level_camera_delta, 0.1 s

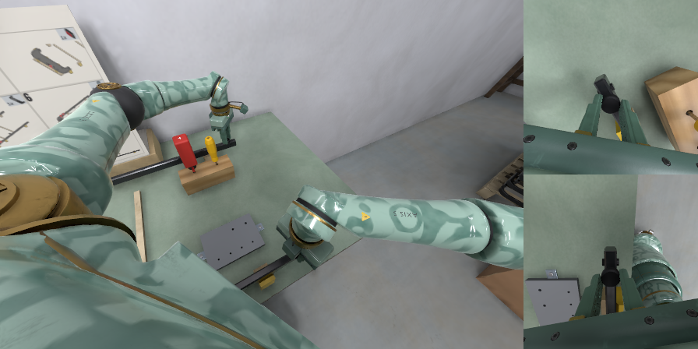R 85 459 133, 0 100 0, 64 0 -76, 26. L -146 460 580, 0 100 0, -23 0 -97, 26. Base. Head 32 50. Camera 552, 0 77 64, 100 0 0

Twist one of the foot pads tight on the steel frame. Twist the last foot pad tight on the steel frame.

R500500500500559500474 L499499500500559501474 B500500500 E500500
